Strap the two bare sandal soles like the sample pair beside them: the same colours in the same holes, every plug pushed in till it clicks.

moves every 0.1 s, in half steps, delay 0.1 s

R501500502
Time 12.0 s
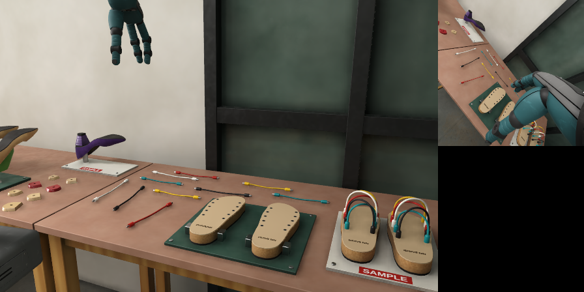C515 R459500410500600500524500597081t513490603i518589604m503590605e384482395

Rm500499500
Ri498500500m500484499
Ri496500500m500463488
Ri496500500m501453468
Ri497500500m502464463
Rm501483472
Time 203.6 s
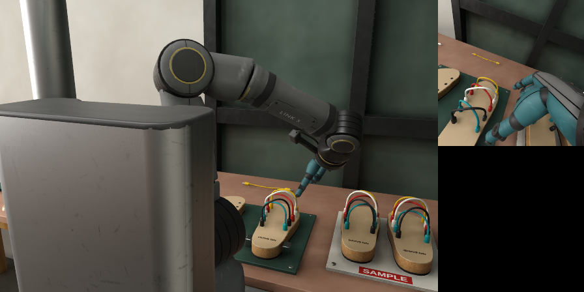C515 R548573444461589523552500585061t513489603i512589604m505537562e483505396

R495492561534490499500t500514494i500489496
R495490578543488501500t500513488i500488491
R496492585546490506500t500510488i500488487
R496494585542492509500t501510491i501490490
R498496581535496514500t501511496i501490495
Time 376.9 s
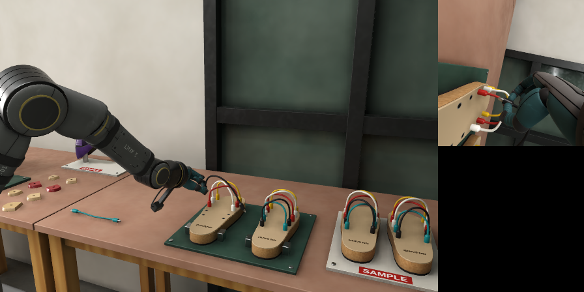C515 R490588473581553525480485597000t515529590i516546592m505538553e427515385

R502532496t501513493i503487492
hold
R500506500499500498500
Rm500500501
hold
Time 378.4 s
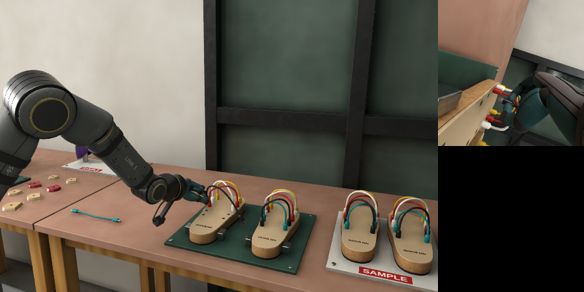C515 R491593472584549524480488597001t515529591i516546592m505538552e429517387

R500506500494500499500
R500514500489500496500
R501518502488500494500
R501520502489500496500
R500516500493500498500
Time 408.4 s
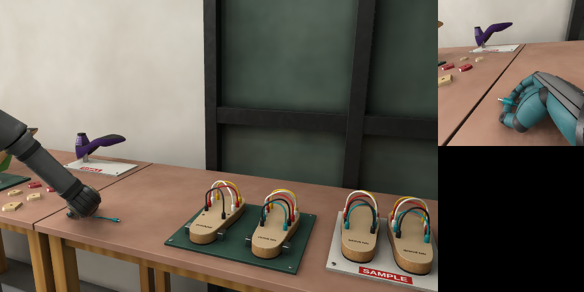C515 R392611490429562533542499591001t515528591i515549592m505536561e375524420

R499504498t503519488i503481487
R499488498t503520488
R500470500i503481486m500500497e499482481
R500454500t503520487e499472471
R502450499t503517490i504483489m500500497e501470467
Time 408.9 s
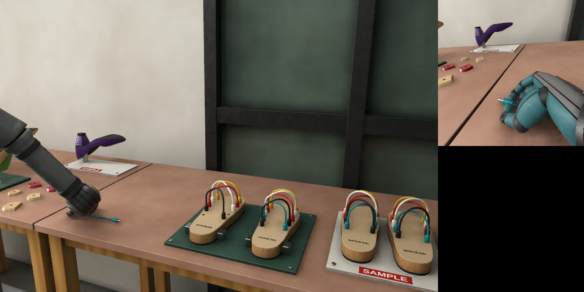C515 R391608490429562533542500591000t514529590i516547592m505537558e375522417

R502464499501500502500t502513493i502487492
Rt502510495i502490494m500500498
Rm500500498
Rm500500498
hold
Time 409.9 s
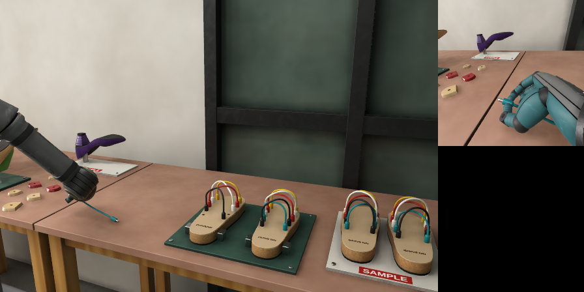C515 R393596489434567534542496590000t514529591i515546592m505537553e376514407

R539400486506506451500
R563416481508508444500
R587444476508508440500
R603468474508508437500
R610486471507508435500
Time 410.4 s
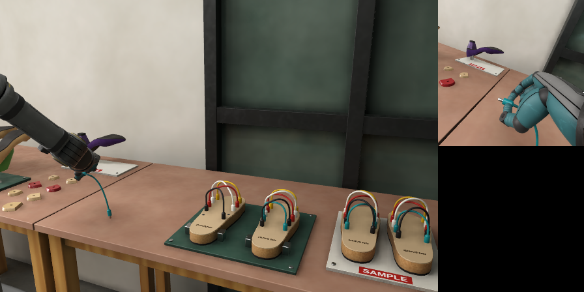C515 R408580486468585542540472587000t514529591i516546592m505537553e391503384

R613494471507508432500
R612498470507508432500
R613498471508508430500
R616498472508508430500
R616498472508508430500e451508561
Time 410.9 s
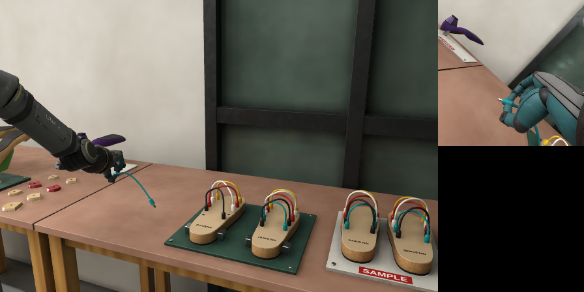C515 R431579480510587548527451583000t514529591i516546592m505537553e395503380

R616500472509510431500e436520595
R614498473510508433500t502516491i503485490e435536620
R614498473509508434500t503519488i504483487
R614500473507508438500t503521486i505481485
R616502472506508448500t504523483i505479482
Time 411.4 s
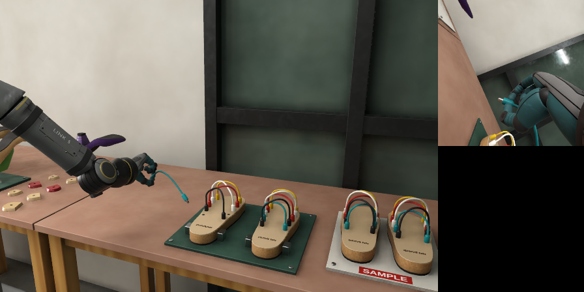C515 R458578475554566552503437578000t514529591i516546592m505537553e384508399

R616502472505506459500t504525481i506477480
R607506473496502471500t504525482e549558573
R592510477486500481500t503521486i505480485m500501499e545546551
R567520483469500481500t503517489i504483488m500501498
R545528487456500478500t502513493i503487492
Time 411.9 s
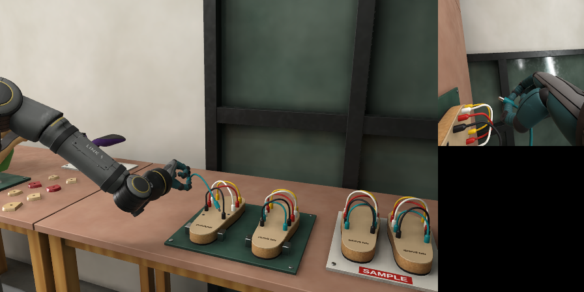C515 R481579469570551549488440579000t514530590i516546592m505538552e391521419

R529536489445500473500
R522538489443500473500m500500501
R518542491447502475500
R515544494455502479500
R511540494471502487500
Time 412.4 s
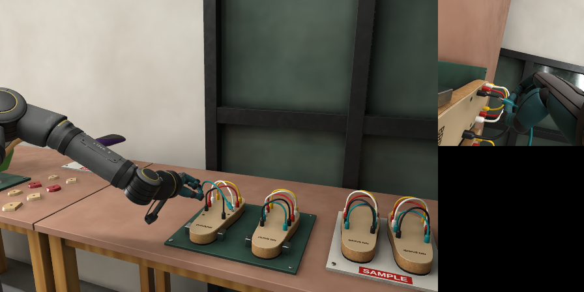C515 R488587466581551529480478595001t514529591i516546592m505538552e390527424

R505532496485500493500
R502518499
R500508500
hold
hold
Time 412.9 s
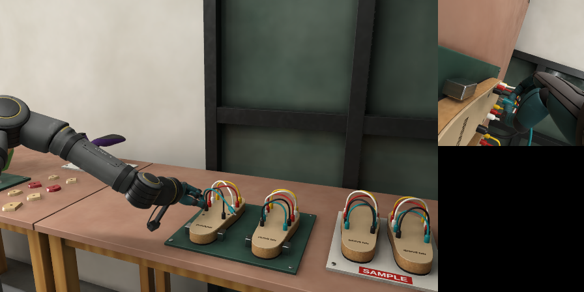C515 R489593466583550524479488597001t514529591i516546592m505538552e389531427

hold
hold
hold
hold
hold
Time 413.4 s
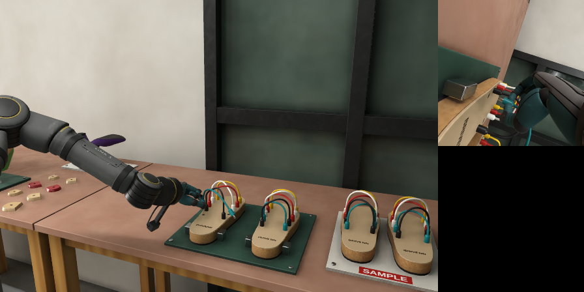C515 R489593466583550524479488597001t514529591i516546592m505538552e389531427

hold
hold
R501508502495500496500
R501516502492500493500e491522514
R501520502491500492500
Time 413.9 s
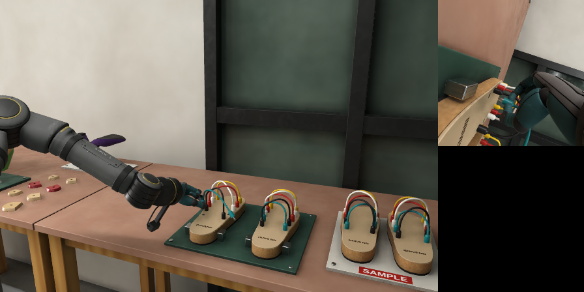C515 R489593466584550523479490597001t514529591i516546592m505538552e389531427

R501520502492500493500
R500516500
R500514500
R502512499499500498500
R502512499
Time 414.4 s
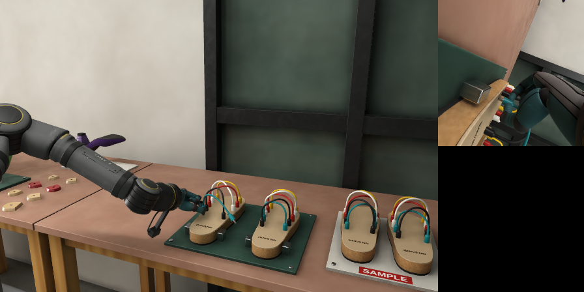C515 R489597466586547521479495598001t514529591i516546592m505538552e387536430

R502510499t502515491i503486491
Rt503517490i504484489
Rt504520487i504482486
Rt505522485i505480484
Rt505524483i506478481
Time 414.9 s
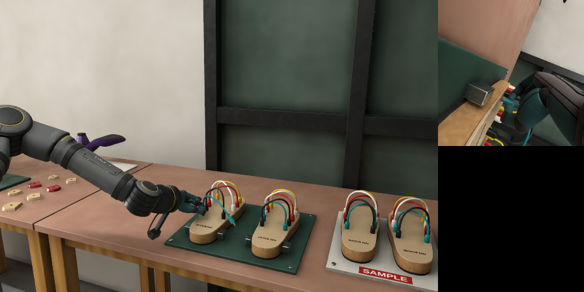C515 R489598466586547521479495598000t513529590i516546592m505538552e388537431

Rt505526481i506476479
hold
hold
R502506499t506525480
R500508497
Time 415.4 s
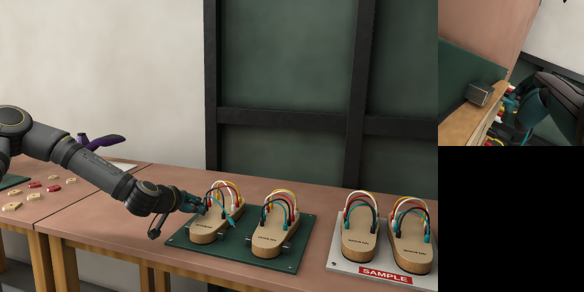C515 R489598466586547521479495598000t513530590i515546592m505538552e388537431

R500512497
R500516497
R502518496
R502518496
hold
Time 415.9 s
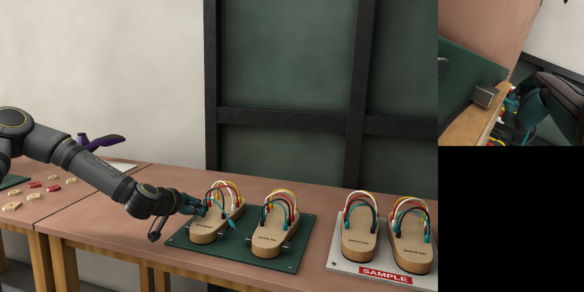C515 R489599466586547521479495598000t513530590i515547592m505538552e388537431

hold
hold
hold
hold
R502506499t505519488i505481486
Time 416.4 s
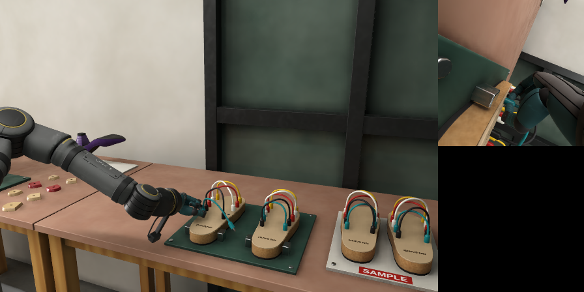C515 R489600465586546522479494598000t513530590i515547592m505538552e388538431

R500500500t501506497i501493497
Rt500499500i500500501
R500498500t500499500i500501500
R493494498t500499499i500502499
R484488495501502502500t500498499i500502499
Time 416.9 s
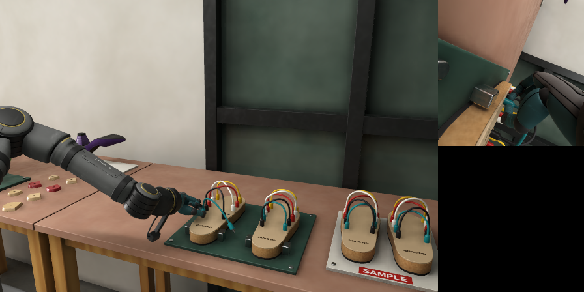C515 R488599465586547521479495598003t513528591i515549593m505538552e387537431

R472476493501506504500t500494500i499507499m500499502
R465462493503512510500t501494500m500499505
R470448497504524519500t501497501
R479440498507532527500m500500505
R489444498507534527500t501501500m500500505
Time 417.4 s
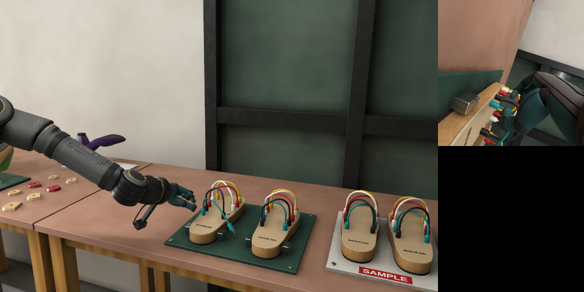C515 R482591464583555512492491599011t513523591i514556592m505537557e380526422

R494454499505526521500
R499474498504516512500t501500500m500499503
hold
hold
R501498502m500500501
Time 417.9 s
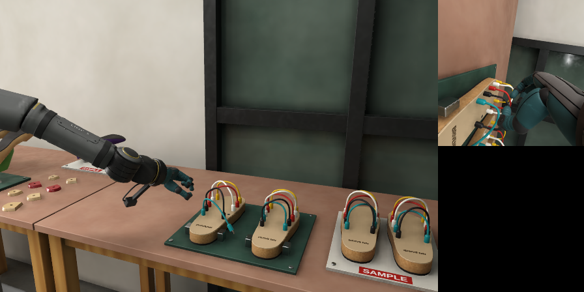C515 R481585464578562504505488599010t514523591i514556592m505536562e380519415

Re497504502
hold
hold
hold
hold
hold
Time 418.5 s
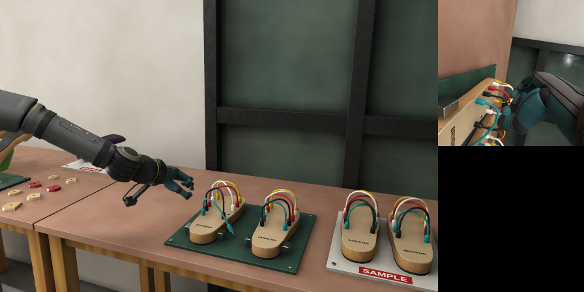C515 R481585464578562504505488599010t514523591i514556592m505536562e380519415

R500502500
R501502502
hold
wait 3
Rt500498503i499503504
Rt500489511i498513512
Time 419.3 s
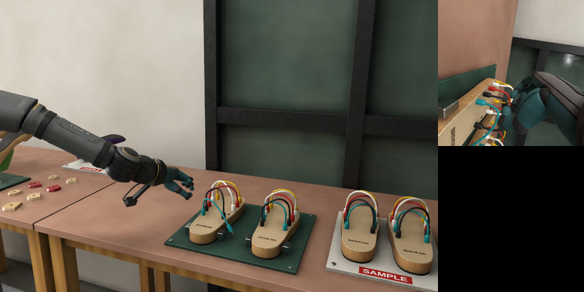C515 R481585464578562504505488599010t514523591i514556592m505536562e380520416

Rt499476514i498525513
Rt500471509i500526507
Rt499477502i501519500
Rt499487499i501509498
hold
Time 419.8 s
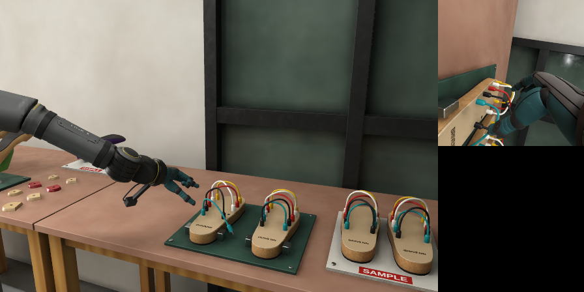C515 R481585464578562504505488599056t514493604i513587604m505537563e380520416

hold
hold
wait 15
R508492497500506503500t500509501i500491501
R517484493500512503500t500514501i500485501
R531472485499522506500t500515501i500484501
